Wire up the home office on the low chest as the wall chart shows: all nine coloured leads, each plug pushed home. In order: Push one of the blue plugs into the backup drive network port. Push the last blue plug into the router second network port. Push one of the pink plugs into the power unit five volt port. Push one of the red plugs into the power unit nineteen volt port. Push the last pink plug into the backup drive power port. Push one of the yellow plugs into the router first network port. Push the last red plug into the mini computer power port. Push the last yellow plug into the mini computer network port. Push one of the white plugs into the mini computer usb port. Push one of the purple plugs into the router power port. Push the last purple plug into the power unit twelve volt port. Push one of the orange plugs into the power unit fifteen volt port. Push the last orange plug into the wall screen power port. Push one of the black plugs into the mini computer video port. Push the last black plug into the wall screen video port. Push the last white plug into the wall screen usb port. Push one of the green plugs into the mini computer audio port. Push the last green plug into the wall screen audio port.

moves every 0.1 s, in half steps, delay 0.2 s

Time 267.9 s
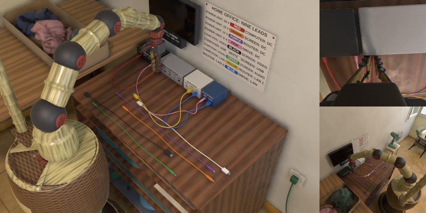C545 R489832652499600499567500426009e444712573

R502494501
R500496500
R499496497
hold
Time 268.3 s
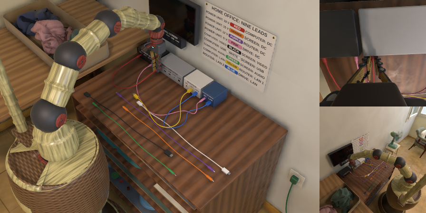C545 R489832652499600499567500426009e443711573

R499496497500500500510
R499496497500500500507
hold
hold
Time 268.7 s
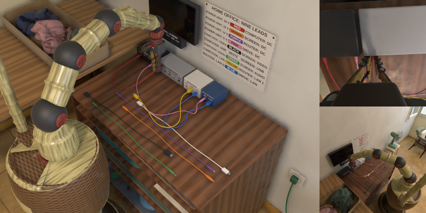C545 R489832652499600500567500426009e443710573

hold
hold
hold
hold
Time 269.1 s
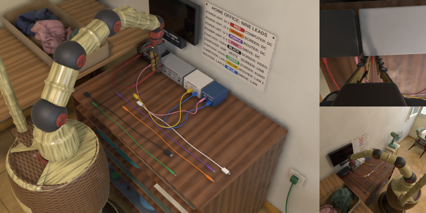C545 R489832652500600500567500426016e443710573

R499478497
R496460494500498500527
R492442484500488500500
R486442470500478500500
R479458457500464500500
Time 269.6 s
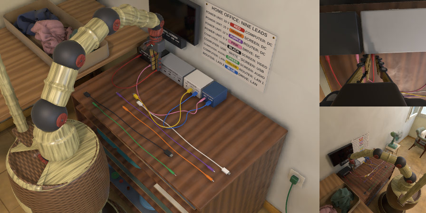C545 R488825650500600500571500430016e442706571

R475482446500452500500
R472498438499444502500
R472500436499440502500
R470498436499440502500
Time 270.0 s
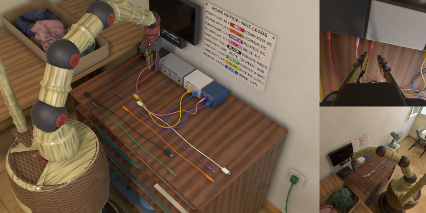C545 R483822641500600500588500453039e438696564

R469496435500440500500
R469496435500440500500
R470496436500438500500
R470498436499440502500
